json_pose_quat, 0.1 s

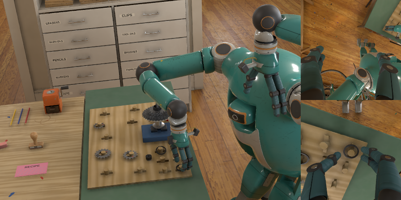R 377 -58 42, 0 3 -100, -2 100 3, 49, tips 0 -33 146, 12 33 147, -12 32 146. L 302 320 470, 0 0 -100, 0 -100 0, 126, tips 0 75 145, 12 -74 147, -12 -74 147. Base. Camera 1024 1226 1092, -34 -81 -47, -90 42 -7
{"right": {"position": [0.377, -0.058, 0.042], "rotation": [0.002, 0.011, -1.000, -0.015], "gripper": 0.049, "thumb": [0.000, -0.033, 0.146], "index": [0.012, 0.033, 0.147], "middle": [-0.012, 0.032, 0.146]}, "left": {"position": [0.302, 0.320, 0.470], "rotation": [0.001, -1.000, 0.000, -0.001], "gripper": 0.126, "thumb": [0.000, 0.075, 0.145], "index": [0.012, -0.074, 0.147], "middle": [-0.012, -0.074, 0.147]}, "base": [0.000, 0.000, 0.000]}

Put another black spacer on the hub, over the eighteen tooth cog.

{"right": {"position": [0.377, -0.058, 0.039], "index": [0.012, 0.032, 0.147], "middle": [-0.012, 0.032, 0.147]}}
